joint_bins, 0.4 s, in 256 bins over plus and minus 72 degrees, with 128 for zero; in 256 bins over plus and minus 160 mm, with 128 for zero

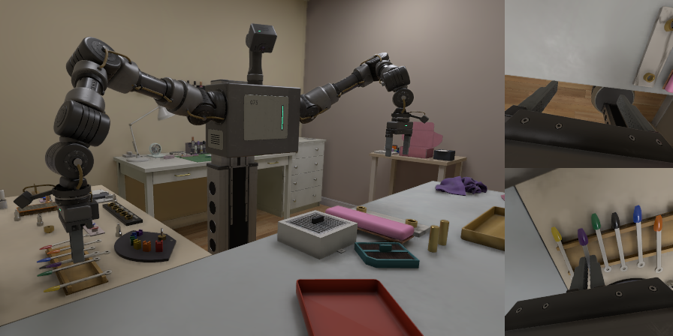R joints -40 115 -6 84 -44 23 9, 377 -695 52, 0 0 -100, -100 -5 0, 6. L joints -35 129 34 119 -67 23 146, 433 418 212, 0 0 -100, 0 -100 0, 110. Torso joints 670. Base. Camera 1108 -757 365, -80 57 -18, 58 82 2

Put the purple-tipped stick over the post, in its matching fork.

170 121 107 164 111 107 176 0 128 128 128 128 128 128 128 255 127 128 128 128
